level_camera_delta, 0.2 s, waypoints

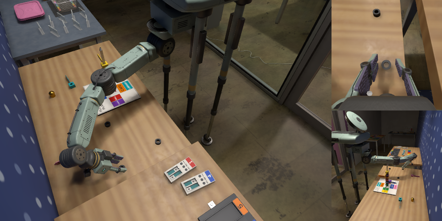R -196 895 459, 49 82 30, 52 0 -86, 45. Base. Camera 944, 0 76 65, 100 0 0

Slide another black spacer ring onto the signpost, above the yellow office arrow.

R500521501500500500476 B500500500
